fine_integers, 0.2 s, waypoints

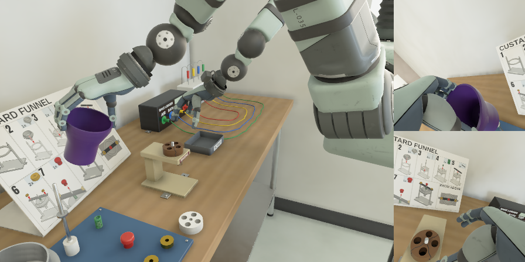R 493 115 995, 10 48 -87, 98 -20 0, 72, tips 13 -3 105, 20 81 106, 5 82 105, -9 34 56. L 472 421 1103, 36 18 -91, -34 -89 -31, 79, tips 11 8 104, 17 -84 105, 3 -83 106, -10 -82 102. Base. Camera 22 684 1289, 55 -73 -40, -81 -59 -3
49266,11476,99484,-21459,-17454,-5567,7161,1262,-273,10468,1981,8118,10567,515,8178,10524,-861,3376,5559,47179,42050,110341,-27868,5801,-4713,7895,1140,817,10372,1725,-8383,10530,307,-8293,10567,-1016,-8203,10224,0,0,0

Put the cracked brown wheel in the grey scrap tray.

49163,12505,98902,-21197,-17645,-5591,7153,1277,-291,10487,1976,8123,10567,514,8197,10524,-861,3405,5602,47221,42295,110449,-27799,5739,-4788,6351,1135,-1713,10631,1574,-7110,10739,386,-7563,10572,-963,-7688,10304,0,4,0
